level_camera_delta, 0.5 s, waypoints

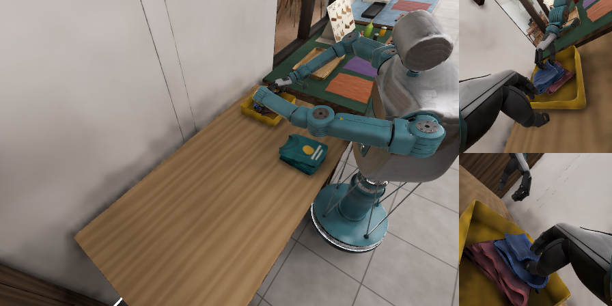R 201 849 1198, -54 83 -15, -80 -56 -23, 26, tips 15 26 124, 21 67 125, 4 68 125. L 119 784 995, 0 99 17, -3 17 -99, 47, tips 15 -16 124, 21 -78 125, 4 -78 125. Base. Camera 1719, -5 75 66, 100 7 0

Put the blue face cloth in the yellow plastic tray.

R503502500500500500487t500507500i500495500m500492500 L500500500500500500501t500500500i500500500m500500500 B500500500
